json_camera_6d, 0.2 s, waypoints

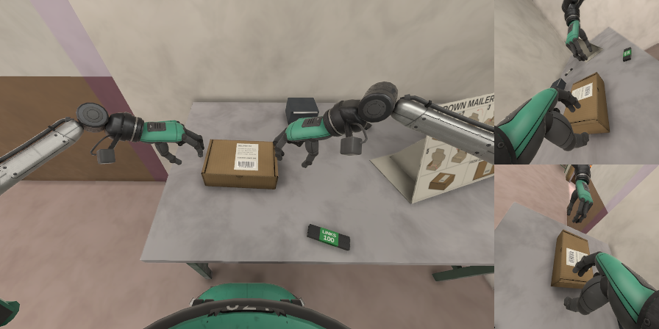R 121 -15 488, -1 61 79, -89 -36 27, 51, tips 15 14 125, 23 79 126, 6 80 126, -10 40 66, -21 39 59. L -167 -23 526, 26 53 81, -91 41 2, 50, tips 15 -14 124, 24 -79 125, 6 -79 125, -10 -40 66, -21 -39 59. Base. Head 0 46. Camera 1320, 0 -62 -78
{"right": {"position": [0.121, -0.015, 0.488], "rotation": [-0.452, 0.701, -0.552, -0.892, -0.363, 0.269], "gripper": 0.051, "thumb": [0.015, 0.014, 0.125], "index": [0.023, 0.079, 0.126], "middle": [0.006, 0.080, 0.126], "ring": [-0.010, 0.040, 0.066], "little": [-0.021, 0.039, 0.059]}, "left": {"position": [-0.167, -0.023, 0.526], "rotation": [0.321, 0.739, -0.592, -0.910, 0.413, 0.022], "gripper": 0.050, "thumb": [0.015, -0.014, 0.124], "index": [0.024, -0.079, 0.125], "middle": [0.006, -0.079, 0.125], "ring": [-0.010, -0.040, 0.066], "little": [-0.021, -0.039, 0.059]}, "base": [0.000, 0.000, 0.000], "head": [0.000, 0.800]}

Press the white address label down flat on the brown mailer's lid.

{"right": {"position": [0.162, -0.013, 0.463], "rotation": [-0.348, 0.729, -0.590, -0.938, -0.272, 0.216], "gripper": 0.051, "thumb": [0.015, 0.014, 0.125], "index": [0.023, 0.079, 0.126], "middle": [0.006, 0.080, 0.125], "ring": [-0.010, 0.040, 0.066], "little": [-0.021, 0.039, 0.059]}, "left": {"position": [-0.169, -0.015, 0.494], "rotation": [0.330, 0.734, -0.594, -0.936, 0.337, -0.103], "gripper": 0.050, "thumb": [0.015, -0.013, 0.125], "index": [0.024, -0.079, 0.125], "middle": [0.006, -0.079, 0.125], "ring": [-0.010, -0.040, 0.066], "little": [-0.021, -0.039, 0.059]}, "base": [0.000, 0.000, 0.000], "head": [0.000, 0.800]}
